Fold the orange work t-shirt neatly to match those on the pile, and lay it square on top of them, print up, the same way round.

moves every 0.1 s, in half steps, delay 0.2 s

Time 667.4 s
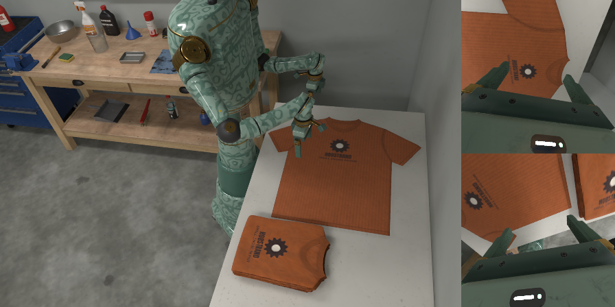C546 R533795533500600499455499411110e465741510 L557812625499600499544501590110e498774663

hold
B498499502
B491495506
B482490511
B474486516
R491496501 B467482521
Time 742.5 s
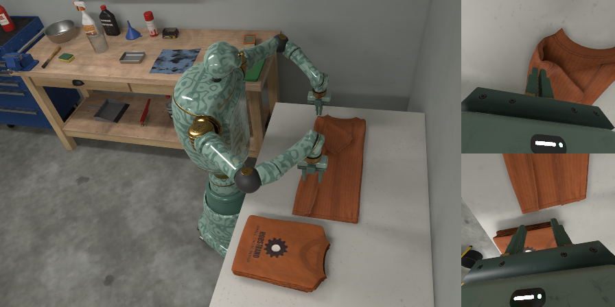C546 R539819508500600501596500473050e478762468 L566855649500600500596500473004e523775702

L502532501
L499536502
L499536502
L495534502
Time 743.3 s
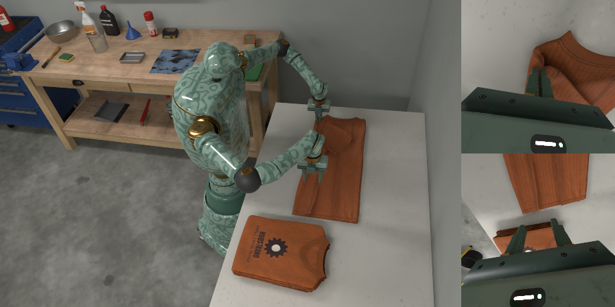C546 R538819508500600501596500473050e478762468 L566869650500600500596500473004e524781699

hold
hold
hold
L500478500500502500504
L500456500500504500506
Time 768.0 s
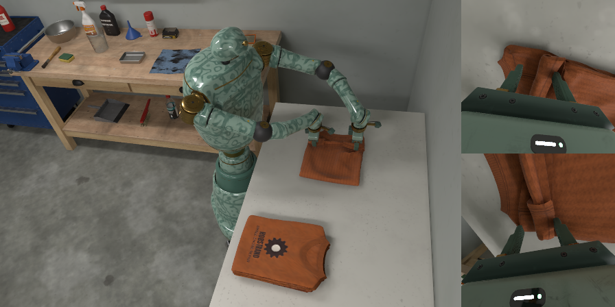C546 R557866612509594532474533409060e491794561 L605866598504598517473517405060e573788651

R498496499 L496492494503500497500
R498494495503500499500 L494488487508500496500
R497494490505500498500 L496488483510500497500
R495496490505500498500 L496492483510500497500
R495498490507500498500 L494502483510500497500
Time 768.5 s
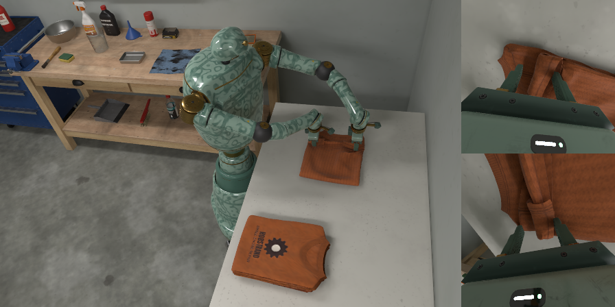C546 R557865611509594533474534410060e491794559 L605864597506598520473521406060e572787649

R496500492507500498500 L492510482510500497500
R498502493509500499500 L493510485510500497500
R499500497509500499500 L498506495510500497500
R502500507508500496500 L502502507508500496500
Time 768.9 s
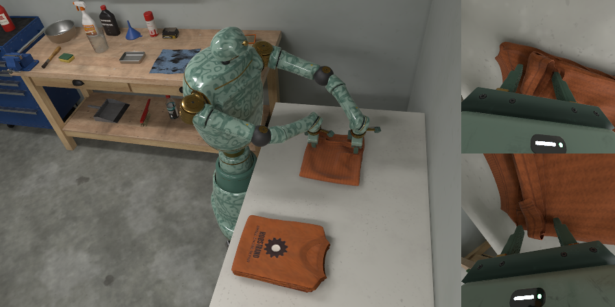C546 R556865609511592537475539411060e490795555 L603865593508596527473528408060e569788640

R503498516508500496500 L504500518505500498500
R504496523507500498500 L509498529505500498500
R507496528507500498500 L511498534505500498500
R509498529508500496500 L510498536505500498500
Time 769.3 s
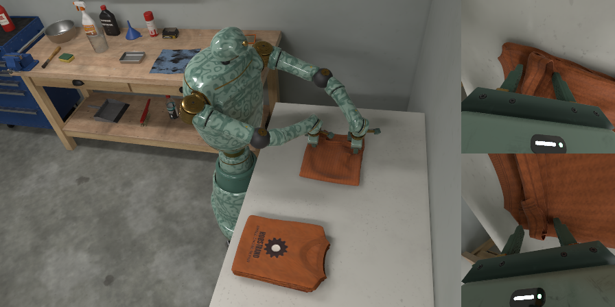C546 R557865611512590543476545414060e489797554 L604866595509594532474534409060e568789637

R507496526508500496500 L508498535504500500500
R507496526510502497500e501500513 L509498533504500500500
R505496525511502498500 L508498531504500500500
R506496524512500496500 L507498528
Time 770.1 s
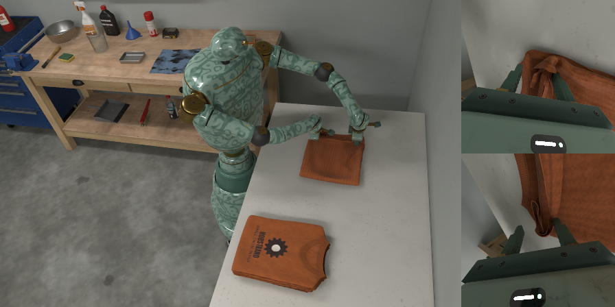C546 R560864622516582555477558422060e489800560 L608866608511592538474539412060e571788647

R506496519510500497500 L507498522503500499500e506490513
R504496517510500497500 L507498522503500499500
R503496516508500496500 L504498518503500499500
R501496509505500498500 L500498511
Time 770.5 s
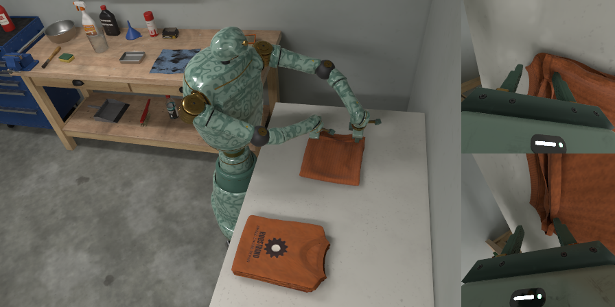C546 R561863626517577562479564426060e488802562 L610865613512591540475541413060e573787651

R500498504
hold
hold
hold
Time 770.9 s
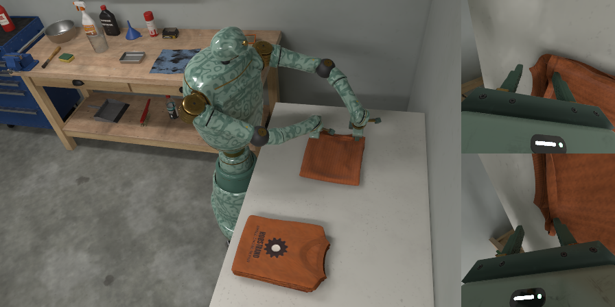C546 R561863628518574564479567429060e488803563 L610865615512591541475542413060e573786652

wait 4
R498484499 L500480500498500499500
R498470499497500501500 L499462497496500500500
R498460499496500500500 L498448495495500502500
R496454499495500502500 L496444492495500502500
R496448492490500503500 L495438485493498502500
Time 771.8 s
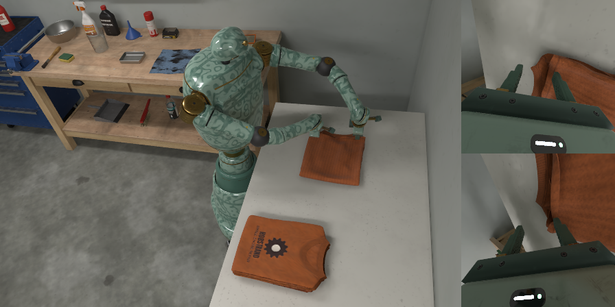C546 R561859628518575564479566428060e488801562 L610861615512591539475541412060e574784654

R496446483483500504500 L492438480492498504500
R488442468478500507500 L487438465492500504500
R484440451476500508500 L484438451492500504500
R480442439474498507500e508428462 L482442440492500504500
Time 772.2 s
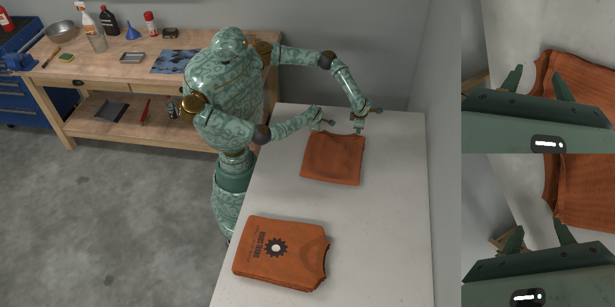C546 R561849626517580558478560423060e491794557 L609849612510593534474536410060e576778657

R479446435473498509500e504428467 L481448435491500501500
R479456437475500510500e500438472 L481458437491500501500
R481464437478500509500 L480464439490500503500
R482472440478498507500 L481472442492500504500
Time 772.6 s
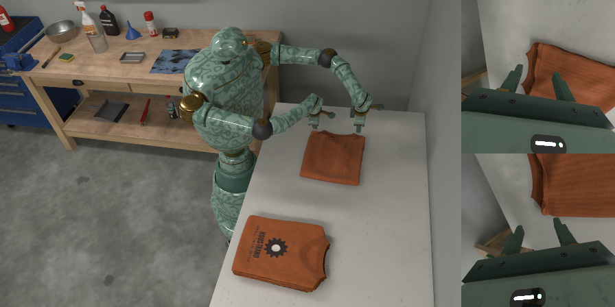C546 R557836614512590541475543413060e492779549 L606836600508595529474530408060e575772651

R483478442480498508500 L482478444493500502500
R482484451483500506500 L485484449493500502500
R486488458486500503500 L487488459493500502500
R492494476493500502500 L491494478
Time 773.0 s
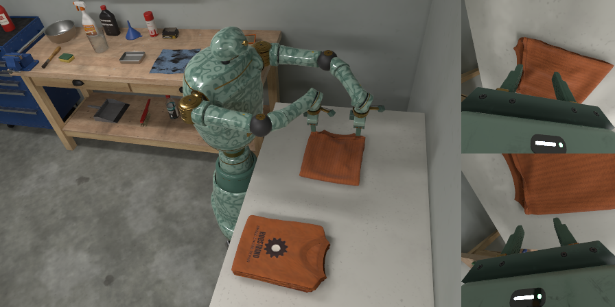C546 R554830601508596526474527407060e491769544 L602830587506597523473524407060e573769642

L496498492
hold
hold
hold
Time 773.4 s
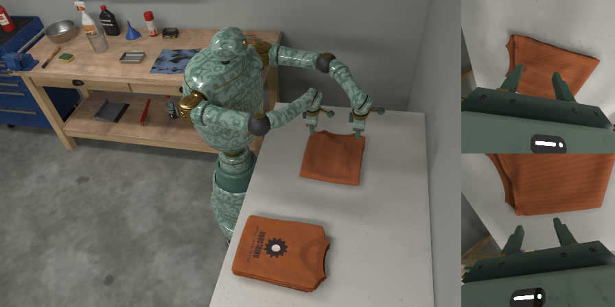C546 R552828595506598520473521406060e490766542 L600829581506598520473521406060e572769638

hold
B501498500
B504490500
L498498499 B509480500
R496498494500500500500 B514471500
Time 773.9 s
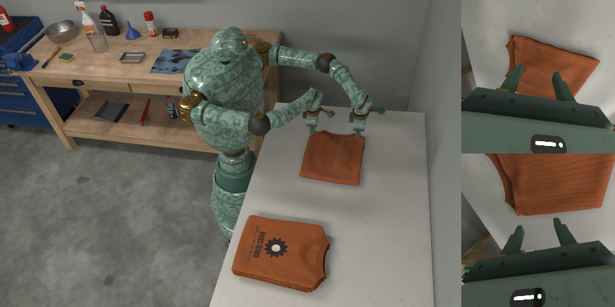C546 R552829595506598520473521406060e490766542 L600829581506598520473521406060e572769638

B517463500
B520458500
B520457500
B520457499
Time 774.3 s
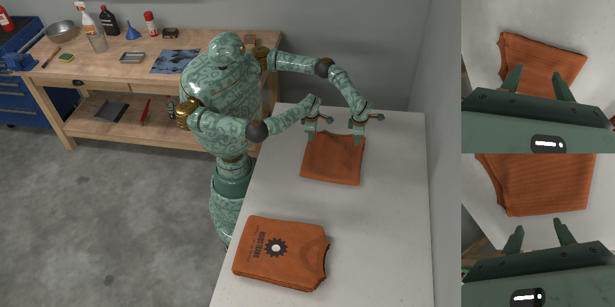C546 R548828582506598520473521406060e487766529 L597829568506598520473520406060e568769625

R500500500 B518461499
B516467500
B511476500
B507486500
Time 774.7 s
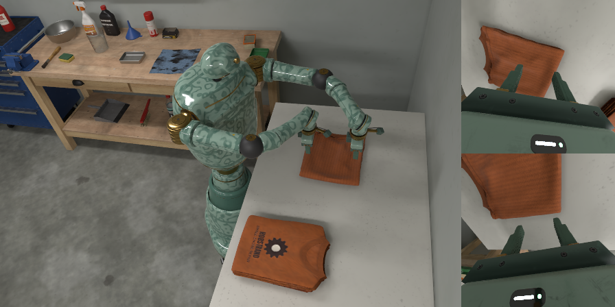C546 R543828563506598520473521406060e481766510 L591829549506598520473521406060e563769606

hold
hold
hold
hold
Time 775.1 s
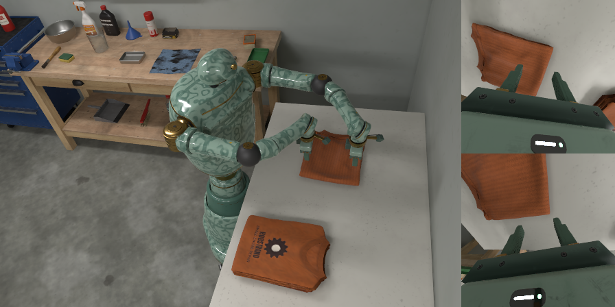C546 R541828555506598520473521406060e479766503 L589828541506598520473521406060e560769598

hold
R497514501 L498514499
R499530504 L497530501
R499542504 L498542499
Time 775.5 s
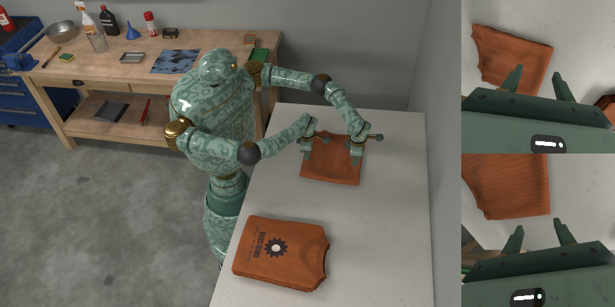C546 R541829555506598520473521406060e479766503 L589829542506598520473521406060e561769599

R497548503497500501497 L497548497497500501497
R497554503 L495554496
R497558503 L496558499
R497560503498500499500 L496560499498500499500
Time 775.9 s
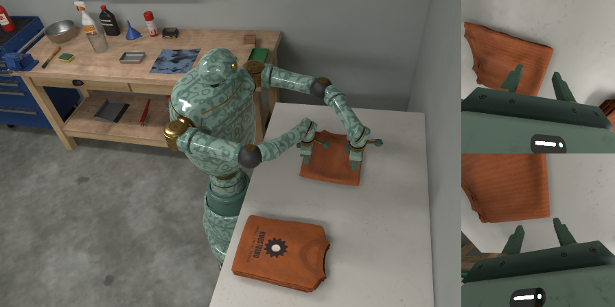C546 R540837556505598519473520406057e480771504 L589837541505598519473520406057e560774598

R497560503 L497560497
R496556505498500499500 L498556499498500499500
R496552505 L498552499497500501500
R497544503498500499500 L498544499
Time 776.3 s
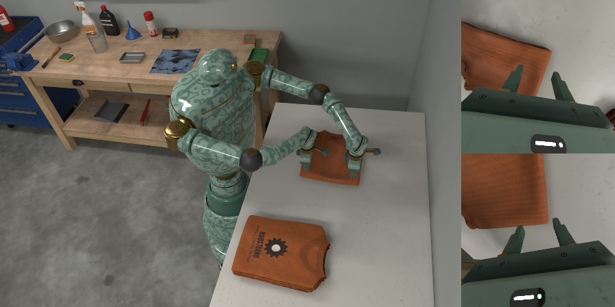C546 R540850556505598518473519406057e480779507 L588850541505598518473519406057e558781596

R497536501 L496534499498500499500
R497520501 L496520499
hold
hold
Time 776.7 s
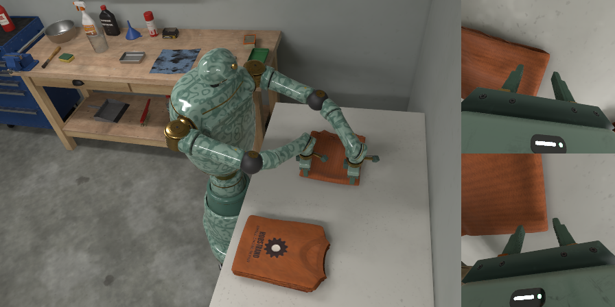C546 R539860557505598517473518405057e479786509 L588860541504598517473518405057e556787594

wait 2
L500498500
R500502500 L500502500
R500510500 L499510502
R499518502 L499518502
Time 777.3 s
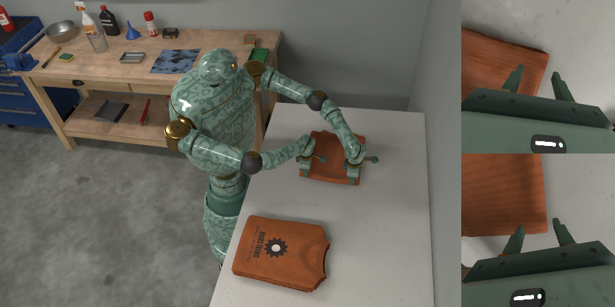C546 R539861557505598517473518405057e479786509 L588861540505598517473518405057e555787594

R499522502 L501522503
R501524503 L501524503
R501526503 L499524502
R499524502 L499522502
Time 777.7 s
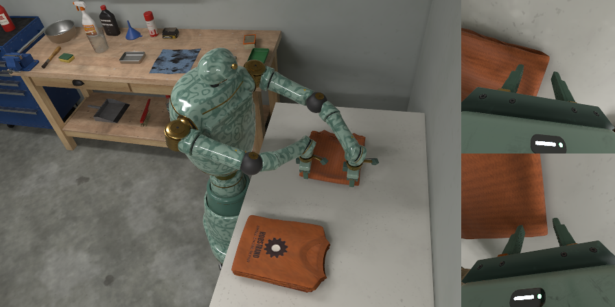C546 R539865557505598517473518405057e479788511 L588865541505598517473518405057e554789593

R500518500 L501520503
R500512500 L501514503
R500506500
hold
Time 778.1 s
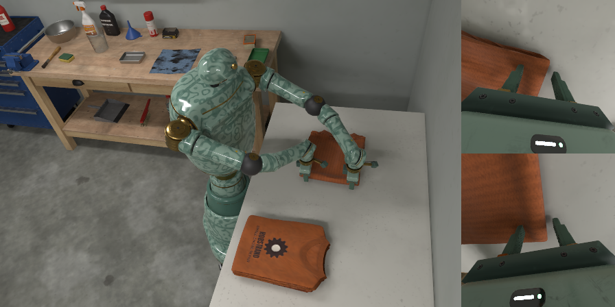C546 R540870558505598517473518405057e479792513 L588870541505598517473518405057e552792592

hold
hold
R500500500 L500502500
R500504500
L498502499
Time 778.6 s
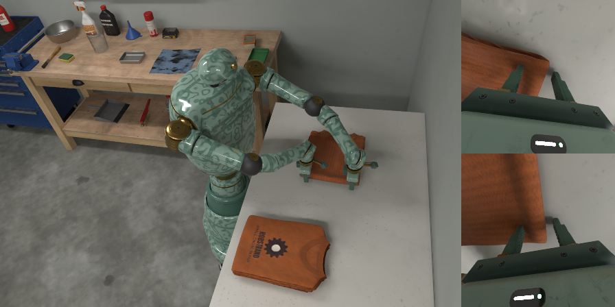C546 R540871557505598517473518405057e478792513 L588870541505598517473518405057e552792592

hold
hold
hold
hold
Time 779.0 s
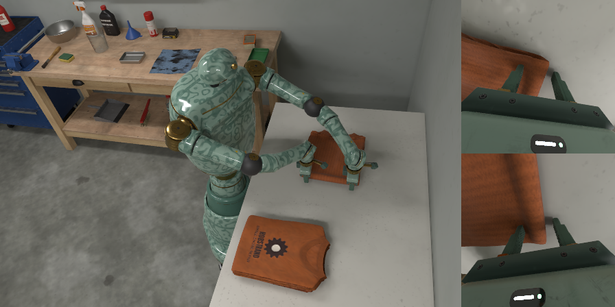C546 R540871557505598517473518405057e478793514 L588871541505598517473518405057e552793591

R499502502 L499502502
R499504502 L499504502
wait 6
R500502500
hold
hold
R500504500 L500502500
R500506500 L500504500
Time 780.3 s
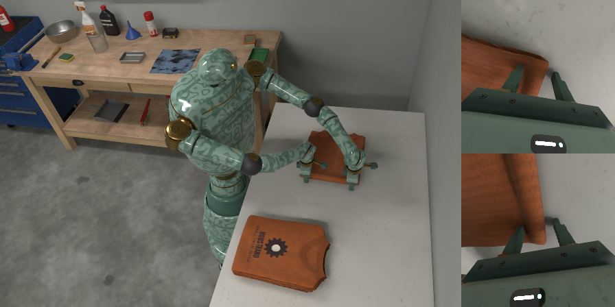C546 R540872558505598517473518405057e478793514 L588872541505598517473518405057e551793591

hold
hold
R501506503500500500494 L499504502500500500494
R500506504500500500489 L501504503500500500489
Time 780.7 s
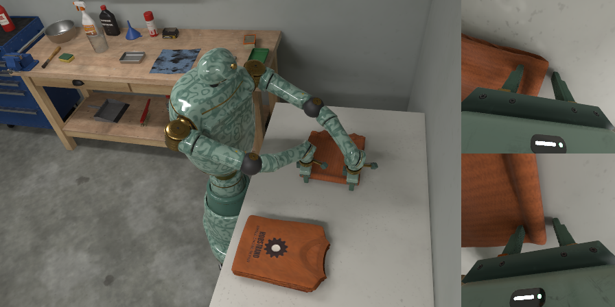C546 R540872558505598517473518405057e478793514 L588872541505598517473518405057e551793591

R500504504 L502502505
R500502504500498500495 L502502505500500500495
R502502507 L502500505
R500502504500500500493 L500500504500500500494
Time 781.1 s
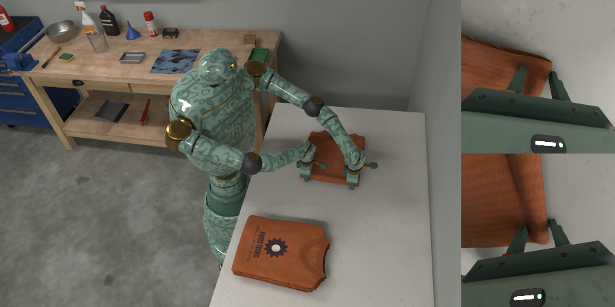C546 R540872558505598517473517405041e479793515 L588872542505598517473517405041e552793592

R500502504 L500500504
R501504503500500500495 L500500504500500500495
R500504504 L500500504
R500504504498500499495 L500500504500500500494
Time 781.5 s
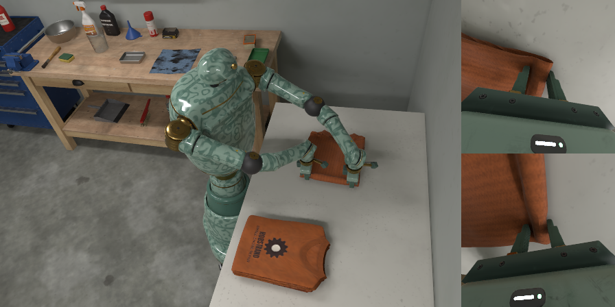C546 R540872559505598517473518405030e479793516 L589872543505598517473518405031e552793593

R500502504 L502500505
R501504503499500502494 L502500505500500500495
R500504504
R500504504500500500494 L500502504500500500495
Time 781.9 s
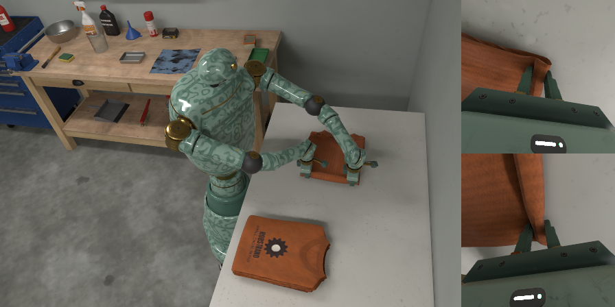C546 R541872560505598517473518405021e479793516 L589872544505598517473518405020e553793594

R500504504 L502502505
R500504504498500499493 L502502507500500500494
R500504504 Le504494506
R500506504500500500493 L502502505500500500495
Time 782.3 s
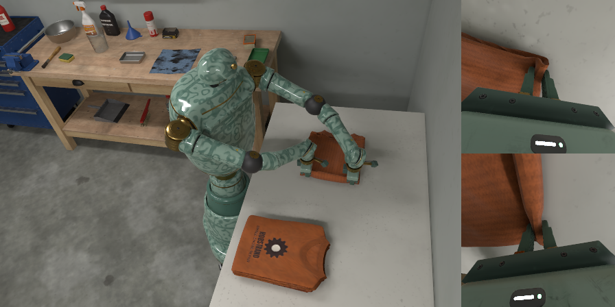C546 R541871561505598518473518405013e479793517 L589872544505598517473518405012e553793594

R502506505 L502502505
R500508504497500501495 L502502505
R500508506497500501495 L502502505
R500510504500500500495 L502502505
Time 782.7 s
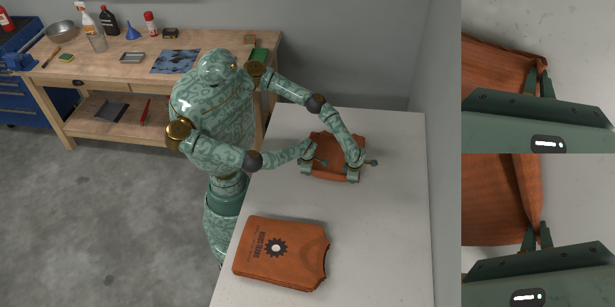C546 R541871562505598518473518406009e479793518 L589871545505598517473518405009e554792595

hold
L501502503
hold
hold
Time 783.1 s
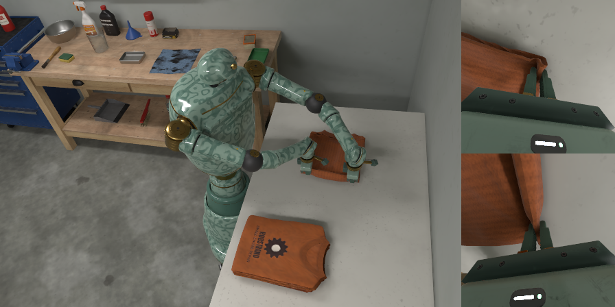C546 R541871562505598518473518406009e480793519 L590871546505598517473518405009e555792596

hold
R500498500497500501500 L501488503
R500484500 L502474505497500501500
R499472502496498500500e507474494 L504464506
R497460501 L502458505496500500500
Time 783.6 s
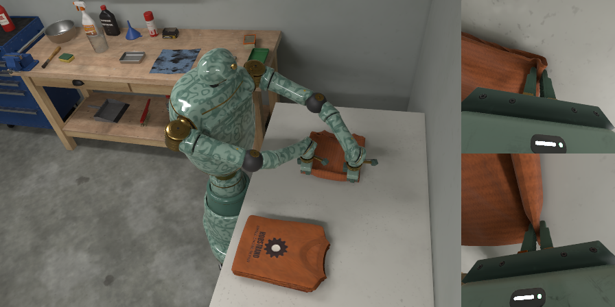C546 R541870562505598517473518405009e480793519 L590871546505598517473518405008e555792597

R496452499497500501500 L502452507496500500500
R496448499497500503500 L501448509
R497446503495500502500 L501446509495498502500
R497446509493500502500 L498446510492500504500
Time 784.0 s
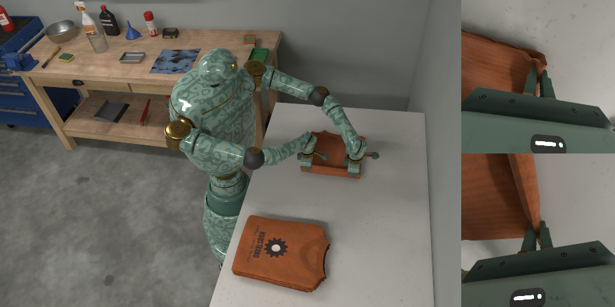C546 R541862562504599515473515405008e481787516 L590862548505599514473515405008e559787603

R495444513492500504500 L495444513492500504500
R493442514492500504500 L493442514493500502500e516466536
R491442514493500502500 L491442514495500502500
R489444511493500502500 L489444511495500502500
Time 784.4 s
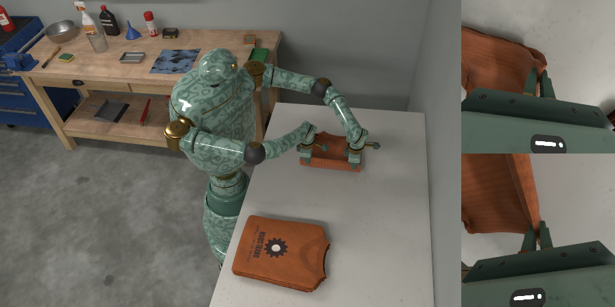C546 R541851564503599510473511404008e483779516 L590850550503600509473510404008e563781611

R486448510492500504500 L488446508495500502500
R486450508492500504500 L488450508495500502500
R486454508495500502500 L486452508495500502500
R486458508495500502500 L486458508495500502500
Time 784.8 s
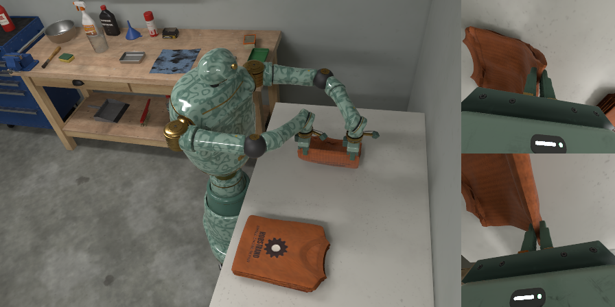C546 R539839566502600505473505404008e484770517 L588838552502600505472505404008e565775618

R487464506 L487462506495498502500
R489470507496500500500 L488470504
R493482502497500501500 L495482502
hold
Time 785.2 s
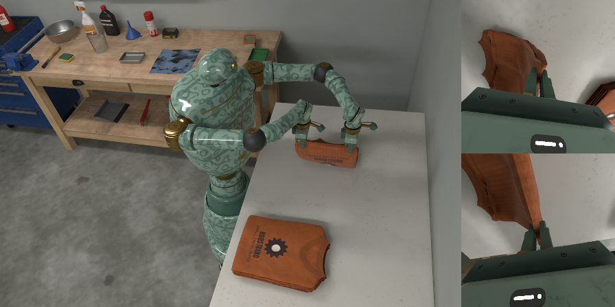C546 R536830568500600501472501404008e485763518 L585829554500600501473501404008e566771623

hold
hold
R497498501
hold
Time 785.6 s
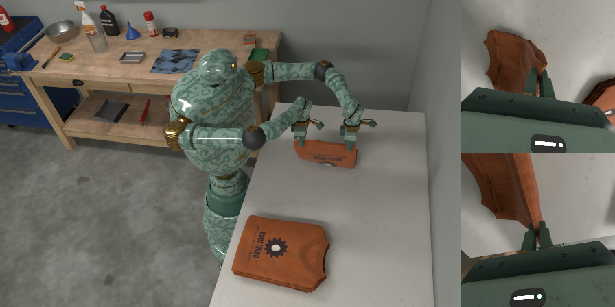C546 R535827568500600500472500404008e484761518 L585827554500600501473501404008e566770624

L498498499498500499500
R500492500e499488504 L498492499e499494504
R497482501e498478506 L499480502e497488501
R497472501498500499500e495470507 L499470502e494480500
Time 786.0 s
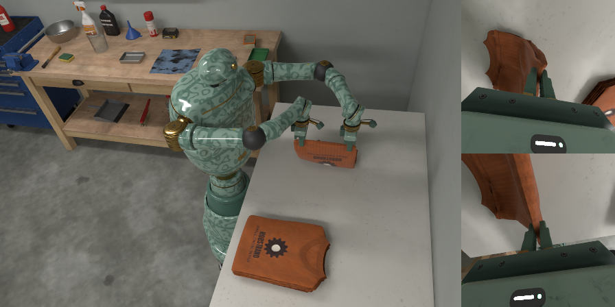C546 R535827568500600501472501404008e484761518 L585827554500600500473500404008e566770624

R497464501e493466508 L497464501e492474499
R498456499e493460508 L498454499e490466498
R497448501e493454508 L499448502e492462499
R497450501e493456506 L500448500e492462499
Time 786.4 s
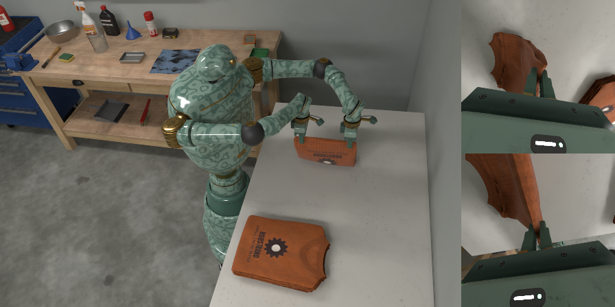C546 R535821568500600500472500404008e483755519 L585821554500600500473500404008e565765624

R500454500e493458506 L500454500e493462497
R500460500e493462506 L498460499e493464497
R498460499e495464507 L498460499e492464499
R498458499e493460506 L500458500e492462499
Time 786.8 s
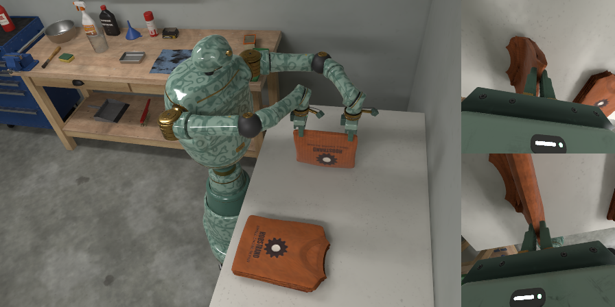C546 R535811568500600500472500404008e482746520 L585811554500600500473500404008e563757623

R500456500e495458507 L499456502e492460499
R499452502e495456507 L497452501e494458500
R497456501e496460505 L500456500e494462498
R498462499e496466505 L500462500e494468498
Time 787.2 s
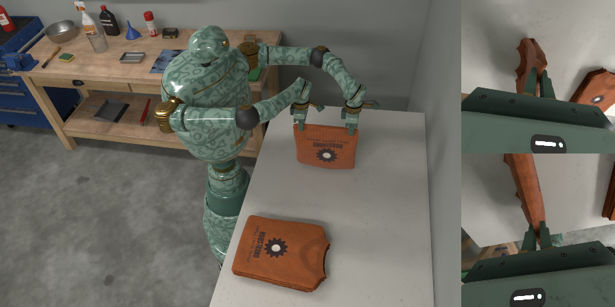C546 R535802568500600500472500404008e481737522 L585802554500600500473500404008e562749623

R500460500e496464505 L498460499e494464498
R500460500e496462505 L498460499e494462498
R498458499e497460503 L500458500e494462498
R498460499e497462503 L500460500e494464498
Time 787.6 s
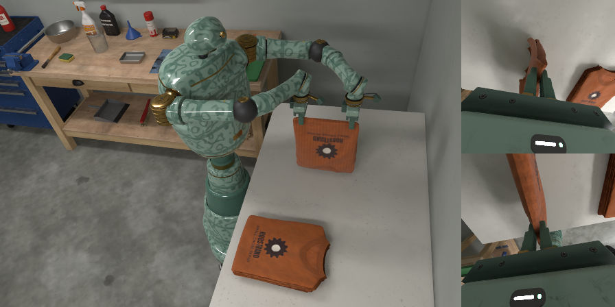C546 R535793568500600500472500404008e480729523 L585793554500600500473500404008e560741622

R497458501e497460503 L500456500e494462498
R497454501e497458503 L499454502e496460499
R498458499e497462503 L497458501e496462499
R500460500e499462504 L498460499e496462499
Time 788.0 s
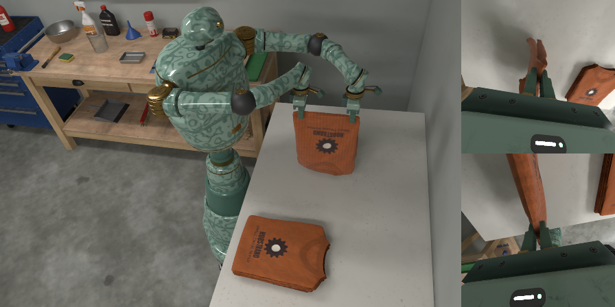C546 R535785568500600500472500404008e479721524 L585784554500600500473500404008e559733622

R500460500e499464504 L498460499e497464497
R497460501e499464504 L500460500e496466499
R497460501e497464501 L500460500e496466499
R497462501e499466502 L499464502e496468499
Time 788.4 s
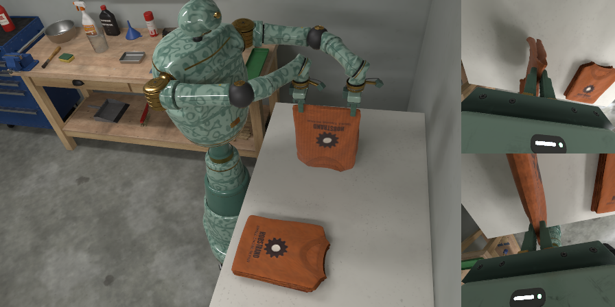C546 R535776568500600500472500404008e478713524 L585775554500600500473500404008e559725621

R500470500e499470502 L499470502e496472499
R500482500e499480502 L500480500e497482497
R498492499 L498492499
R498496499
